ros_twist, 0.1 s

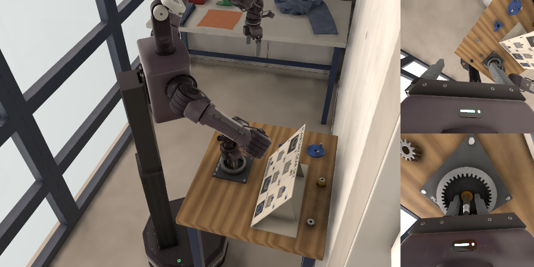R 281 -117 31, 7 3 -100, 36 -93 0, 36. L 486 164 480, 0 0 -100, 0 -100 0, 110. Base. Camera -102 -1323 1428, 14 72 -68, 96 -26 -7

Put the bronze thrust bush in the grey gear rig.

right_twist: {linear: {x: -0.004, y: 0.002, z: 0.173}, angular: {x: -0.04, y: 0.16, z: 0.00}}
right_gripper: {position: 0.036}
left_twist: {linear: {x: 0.000, y: 0.000, z: 0.000}, angular: {x: 0.00, y: 0.00, z: 0.00}}
left_gripper: {position: 0.110}
cmd_vel: {linear: {x: 0.000, y: 0.000}, angular: {z: 0.00}}
